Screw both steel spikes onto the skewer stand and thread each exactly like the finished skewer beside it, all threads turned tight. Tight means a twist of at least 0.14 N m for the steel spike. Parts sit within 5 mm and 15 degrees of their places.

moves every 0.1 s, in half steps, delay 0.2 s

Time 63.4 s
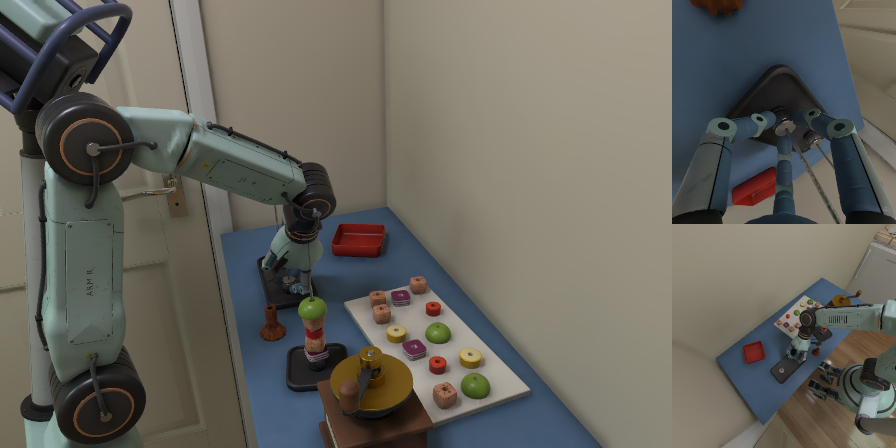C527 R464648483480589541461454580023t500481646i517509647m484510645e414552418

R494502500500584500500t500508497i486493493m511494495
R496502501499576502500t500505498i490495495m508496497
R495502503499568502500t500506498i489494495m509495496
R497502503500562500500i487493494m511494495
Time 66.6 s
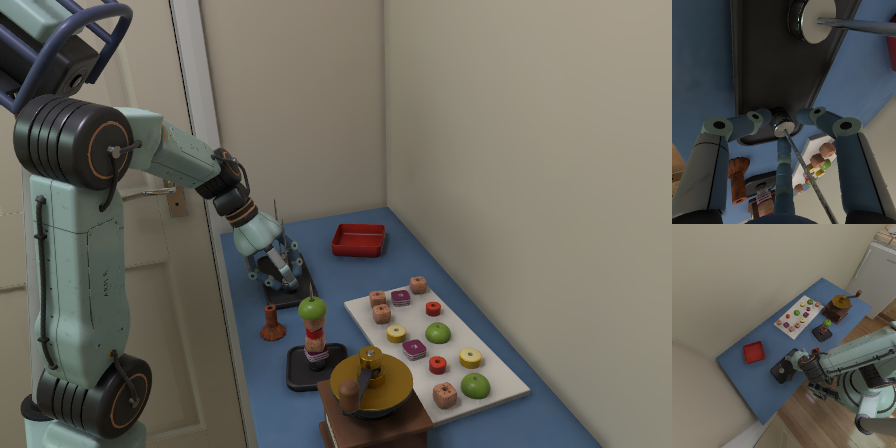C527 R464648484545589501589455502034t500475647i522513647m479513646e414551412

R503500497500426500500
R503500497500436500500
R503500497500438500500
R503500497500440500500
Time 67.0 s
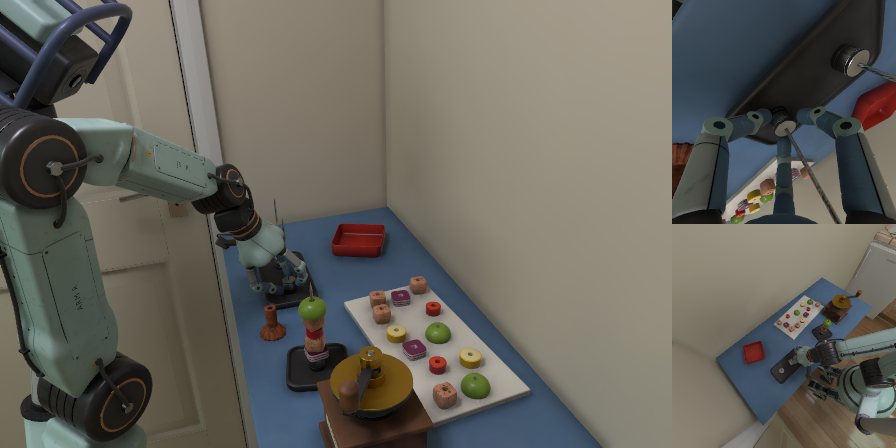C527 R464648483536589528571455554034t500475647i522513647m479513646e405551399

R502498499500440500500
R502498501500440500500
R504500501500436500500
R506500502500426500500
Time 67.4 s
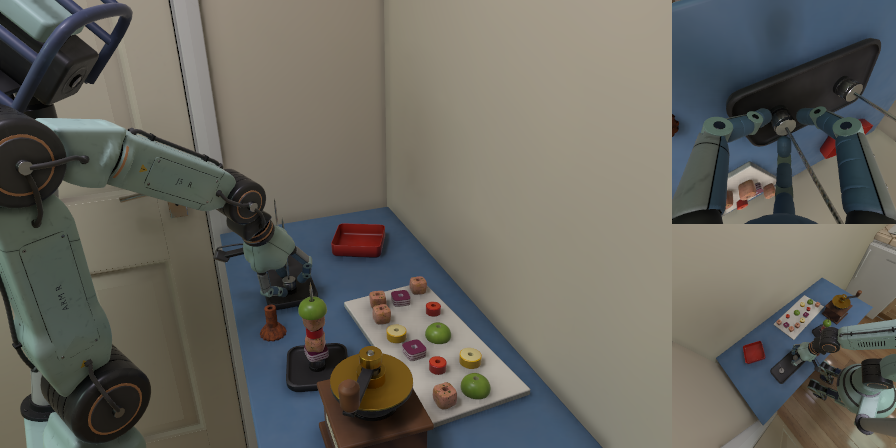C527 R464647483521589540541455579034t500475647i522513647m479513646e399550401

R506500502500418500500
R506500502501408498500
R506500502501396498500
R507500504500392500500
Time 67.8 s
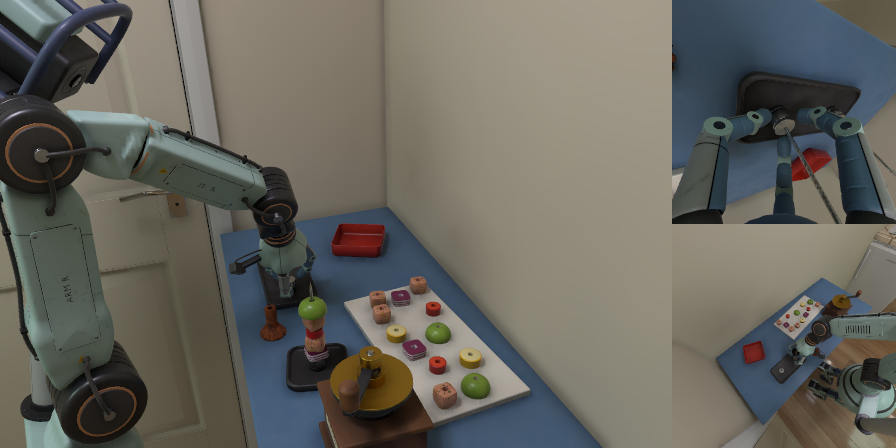C527 R464647483496589545493455589034t500475647i522513647m479513646e403550410

R507502504500392500500
R505502505500394500500
R502500507500394500500
R500500506500394500500
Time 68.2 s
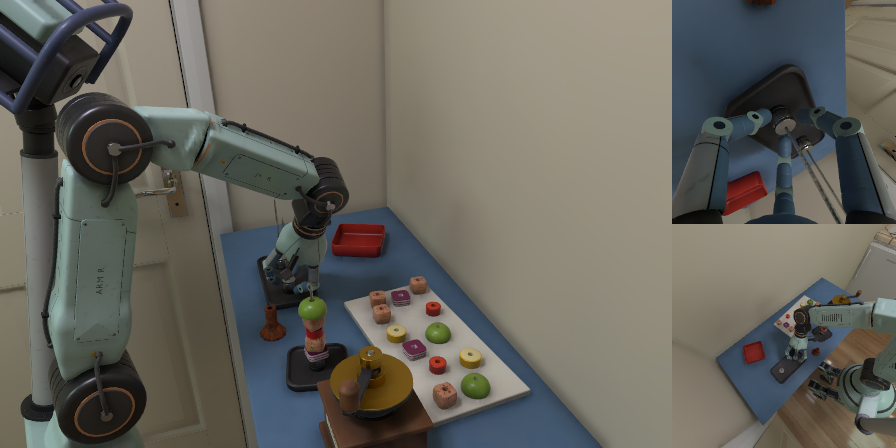C527 R465647484465589529431455556034t500475647i522513647m479513646e419553421

R500502506500394500500
R498502508500396500500
R498500508500398500500t500505500i495497500m503498501
R499500504500434500500t500506500
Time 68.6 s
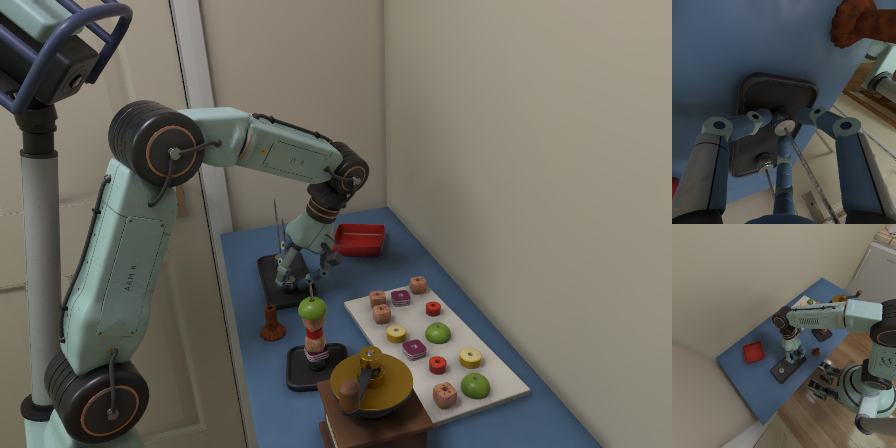C527 R465647484455589495411455490034t500475647i522513647m479513646e431559432

R499502502500476500500t500506500i495497500m504497500
Rt500501500i495497500m505497500
R498502499i499500500m505497500
Rt500504498i496498498m503498498
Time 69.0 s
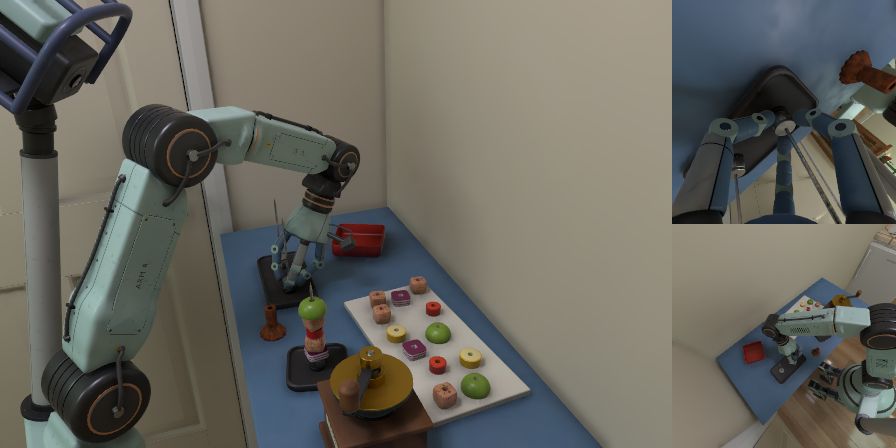C527 R465647484461589478422455456025t500480647i518510647m482511647e434562438

R500502500500506500500t500509497i491495495m507496496
R501502496500540500500t500512495i486492493m512493493
R502500494500582500500t500512495i486491492m513492493
R500500492500604500500
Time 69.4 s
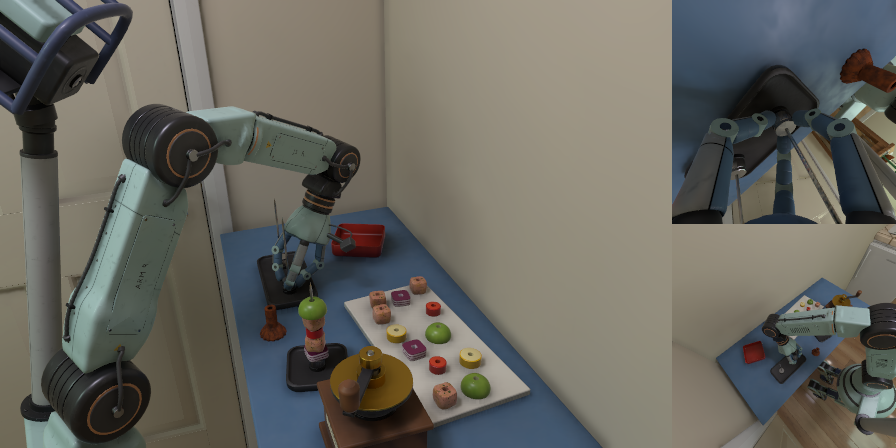C527 R465648484460589480420455460023t500481647i517510647m484510647e434562438

R498500491500608500500t500510496
R498500493500606500500i486492493
R495500495502606501500
R495498495502606501500
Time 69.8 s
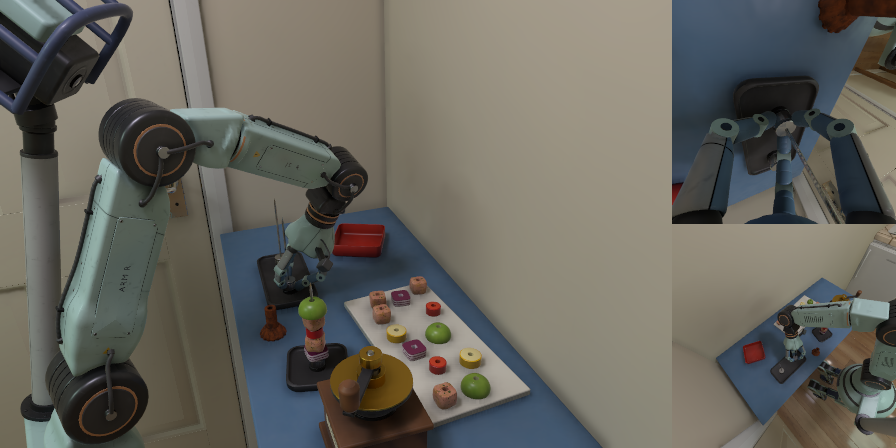C527 R465648484457589513415455526022t500482646i517509647m484509646e429557429

R493498496499608502500
R492500498499608502500
R492500500500606500500
R492500500500596500500
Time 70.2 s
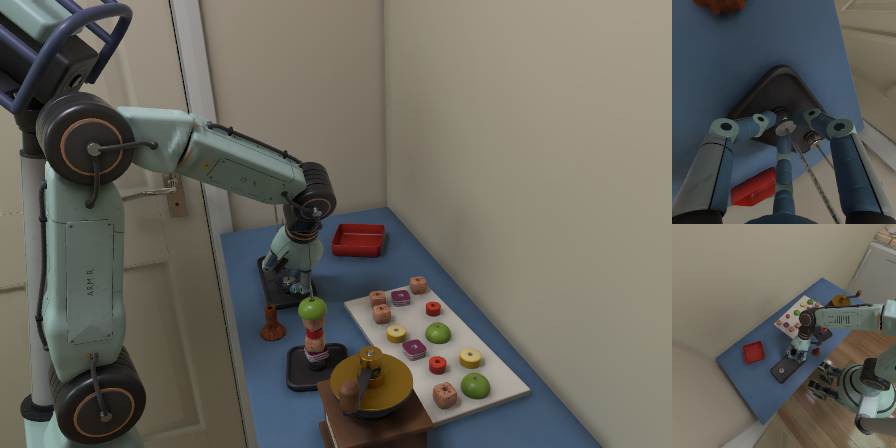C527 R465648483479589540460455580022t500481647i517509647m484509646e414552418

R493500502500582500500
R495500503500574500500
R495500503500568500500
R495500503502564501500
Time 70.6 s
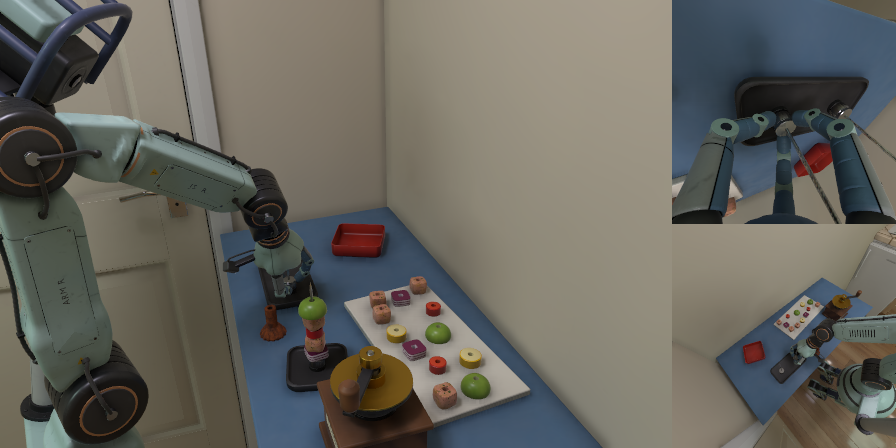C527 R464648483510589544519455587022t500481646i517509647m484509646e401550407

R497500503502562501500
R497500503500560500500
R496500505500562500500
R498500506502562501500
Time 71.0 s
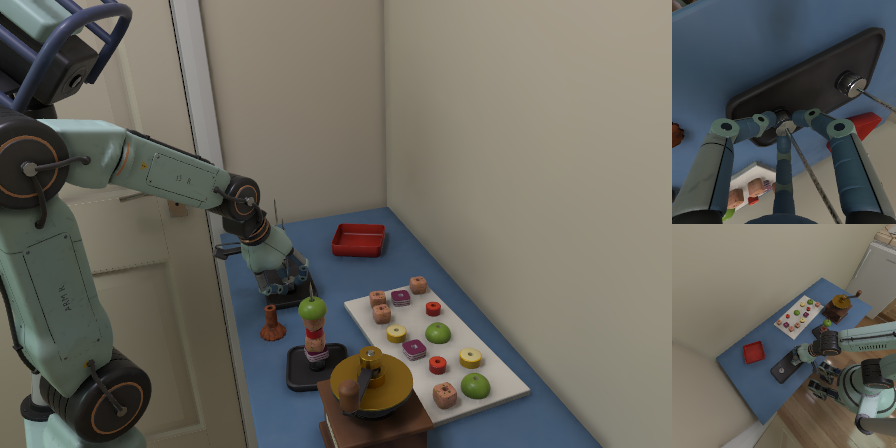C527 R463648483529589535556455569022t500482646i517509647m484509646e400551400

R499500504502566499500
R500500506501578498500
R500500506500590500500
R502500509500602500500m513494494
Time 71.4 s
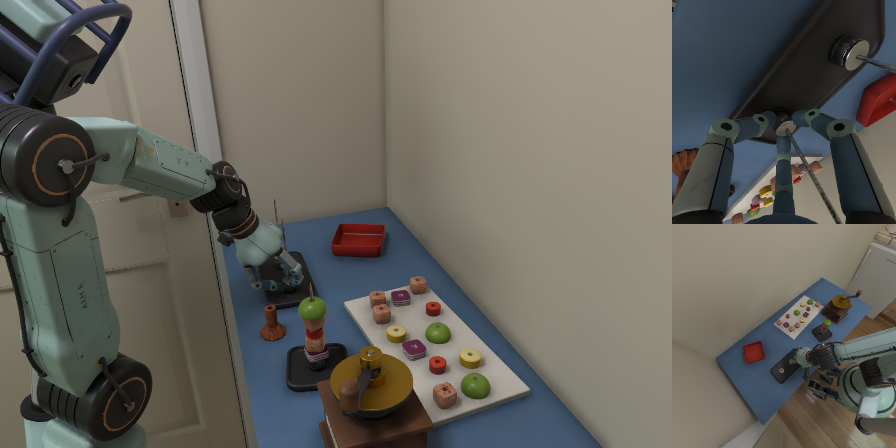C527 R463648483541589518582455536022t500482646i517509647m484509646e407551400

R502500509501604498500
R503500505501572498500
R501500502500530500500
hold
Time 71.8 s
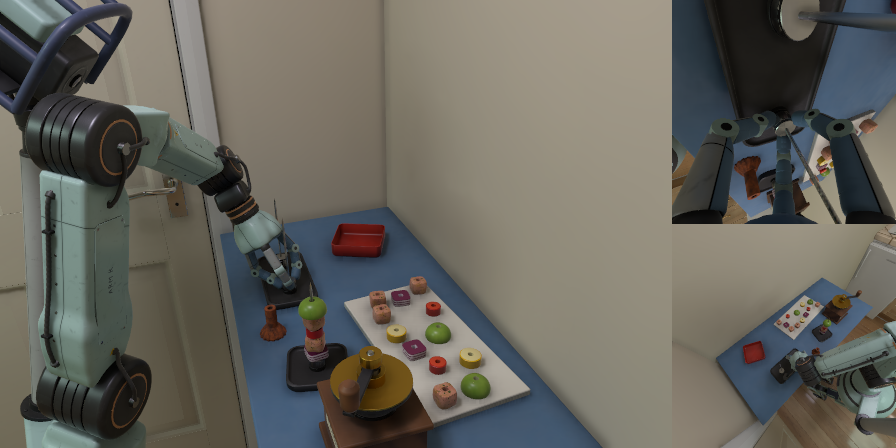C527 R463648484543589486585455474022t500481647i516509647m483509647e416552416

hold
Rt500506497i491495496m508496496
R502500499t500501500i498499500m501499500
Rt500498500i502501500m499501500
Rt500497500i503502500m497502500
Rt500495499i505503499m495503499
Rt500495500
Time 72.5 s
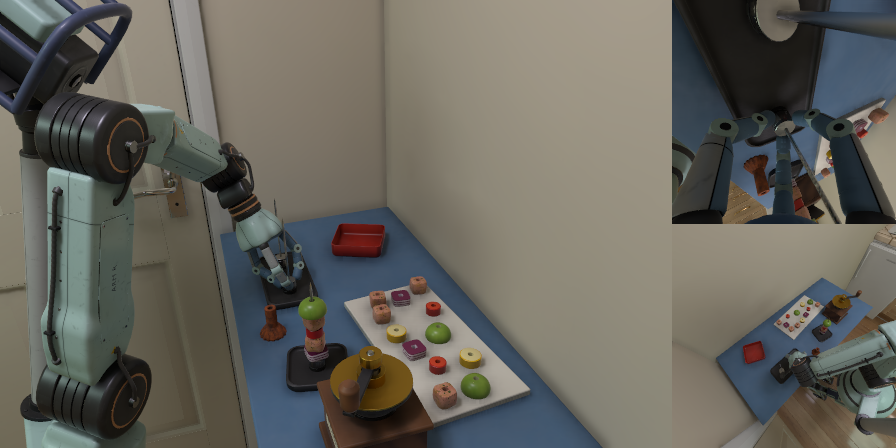C527 R463648484542589484583455468025t500480647i518510647m482510647e417552419

Rm498502500
Rt500499500i501501500
hold
hold
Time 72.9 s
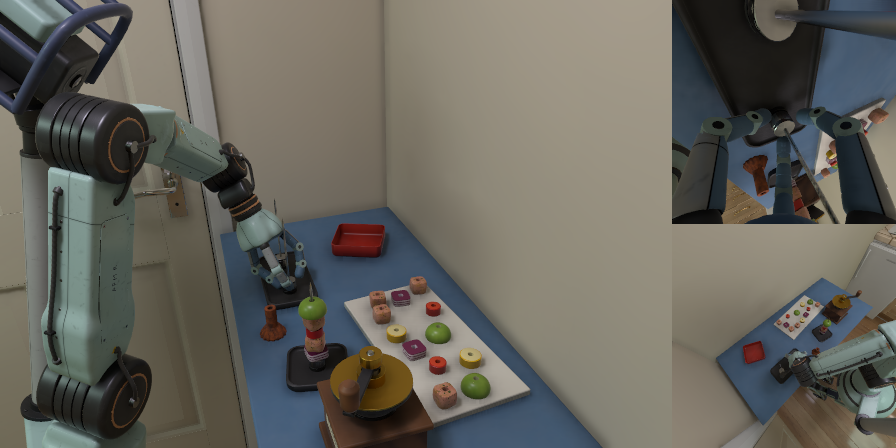C527 R464648484542589484583455468036t500474647i522513647m478513647e417552420

R498500499500484500500
R499498496500442500500
R500498494500408500500
R501498490502398501500
R502498492502404501500
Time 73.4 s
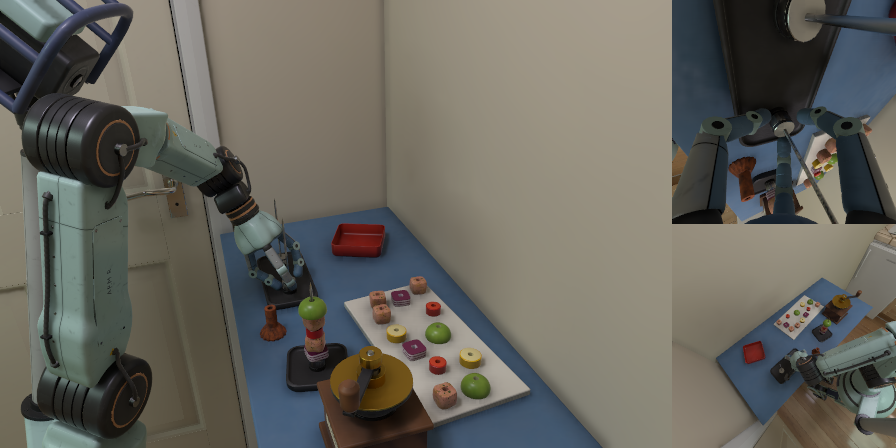C527 R464648484545589496589455494035t500474646i522513647m478513647e415552415

R502498494500418500500
R501500496500432500500
R502500499500438500500
R502500499498438499500
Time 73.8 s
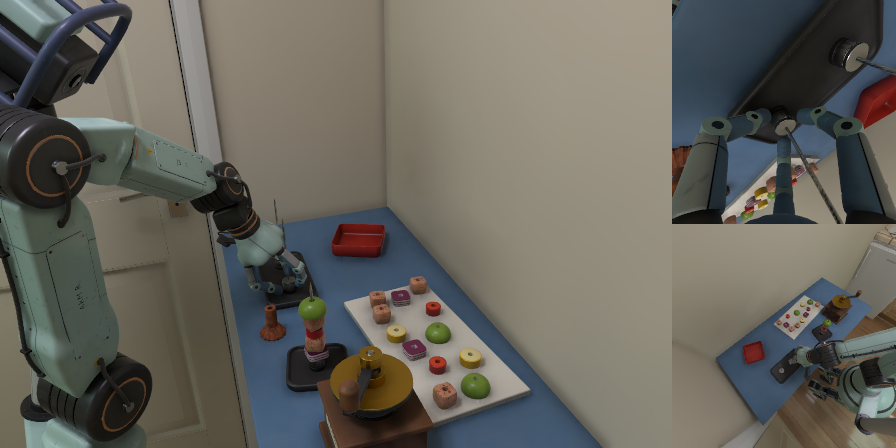C527 R463647483537589525574455549035t500474646i522513647m478513647e406551400

R504500499498440499500
R504500499500440500500
R502500499500436500500
R504500499500428500500
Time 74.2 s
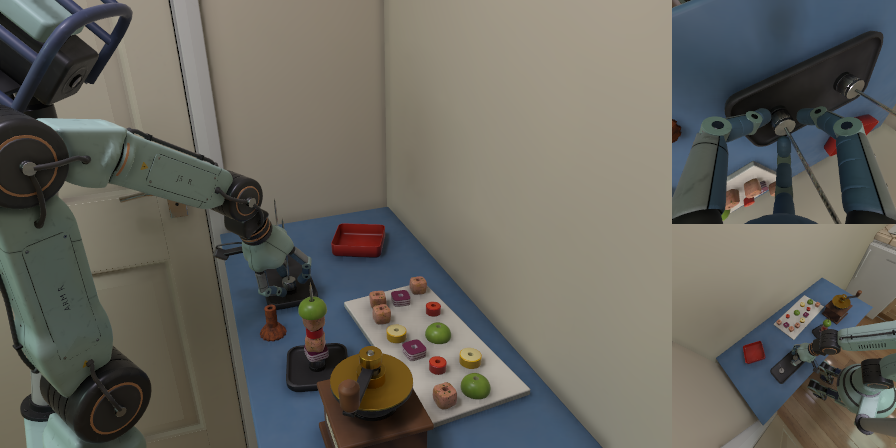C527 R464647483523589538546455577035t500474646i522513647m478513647e400550400

R506500502502422501500
R505500504502416501500
R506500502501404498500
R508500502501396498500
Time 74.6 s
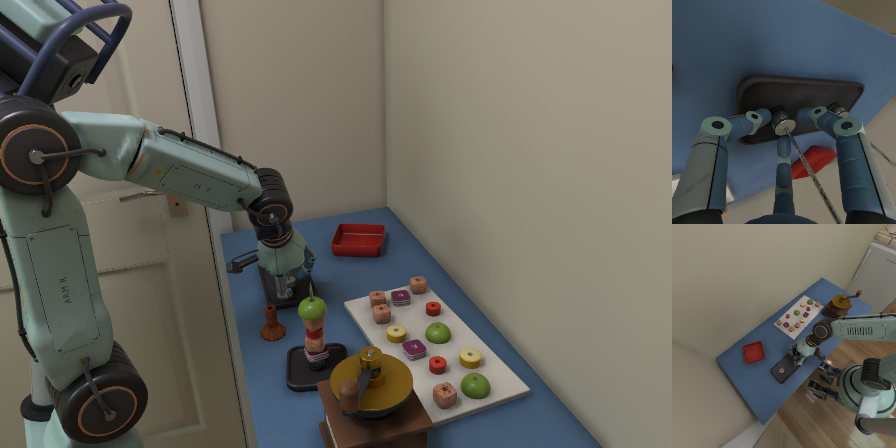C527 R464647483499589545500455589035t500474646i522513647m478513647e402550409

R507500504500392500500
R505502505500390500500
R505502505500392500500
R502500507500394500500
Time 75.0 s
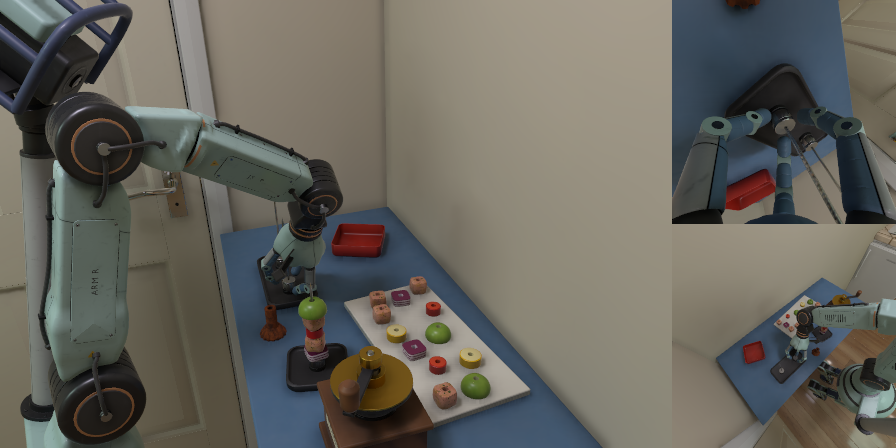C527 R465647483468589532437455563035t500474646i522513647m478513647e417552420

R500500506500394500500
R500502508500396500500
R498502508500396500500
R498500506500414500500t500505500i496498500m504497500
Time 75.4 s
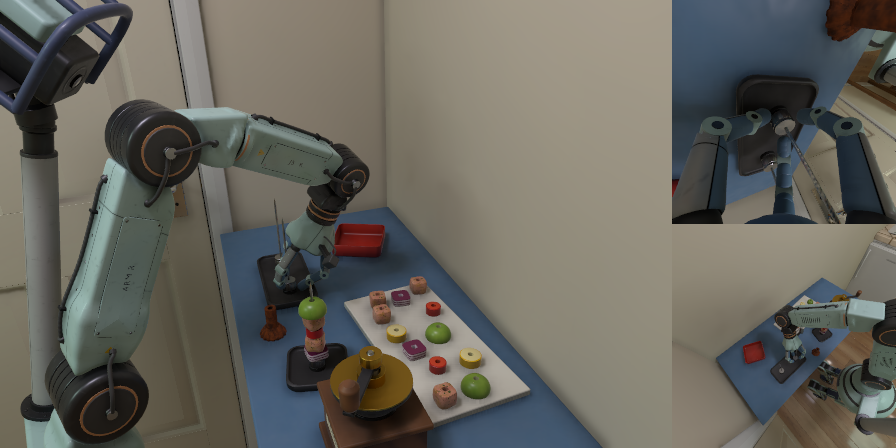C527 R465647484455589499411455499035t500474646i522513647m478513647e431558431

R499500504500456500500
R500502500500488500500t500505500i496498500m505497500
Rt500505500i496497500m505498500
Ri496497500m502499500
